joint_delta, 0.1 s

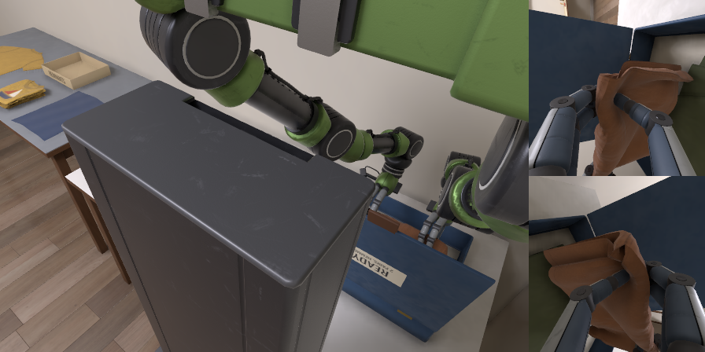R joints -8 38 32 -5 -96 -163, 472 -156 204, -90 -1 -44, -43 22 88, 3, tips 0 9 139, 12 29 146, -12 29 146. L joints -20 40 31 7 -89 -161, 470 17 204, -86 0 -52, 52 0 -86, 3, tips 0 3 143, 12 -19 147, -12 -16 147. Torso joints 843. Base. Camera -245 -149 965, 59 45 -67, 62 -79 2

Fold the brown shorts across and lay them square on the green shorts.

R500507487500505500497t500510494i500484496m500485495 L501507487500505499497t500482490i500519492m500519492 B525500499
